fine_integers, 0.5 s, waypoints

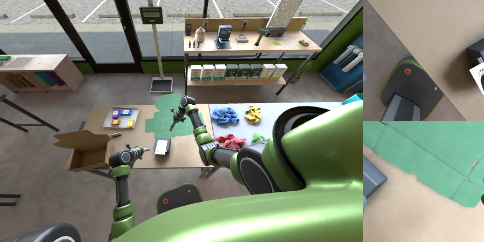R 581 -168 983, 17 5 -98, 45 -89 3, 126, tips 0 -75 146, 12 74 147, -12 74 147. L 420 153 981, 15 10 -98, 46 -89 -2, 126, tips 0 75 145, 12 -74 147, -12 -74 147. Base. Head -20 57. Camera 95 -26 1801, 51 -18 -84, -34 -94 0
58130,-16754,98314,-30324,-7221,-2766,12610,0,-7487,14558,1151,7365,14673,-1152,7364,14673,41951,15288,98119,-29801,-7275,-2552,12610,0,7494,14525,1151,-7351,14677,-1151,-7372,14654,0,0,0,-3457,9966

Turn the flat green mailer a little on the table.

58316,-16622,98237,-30334,-7226,-2738,12610,0,-7483,14560,1151,7360,14675,-1151,7360,14675,42146,15415,98033,-29812,-7278,-2524,12610,0,7559,14536,1152,-7375,14666,-1152,-7436,14674,7207,5147,-1679,-3456,9966
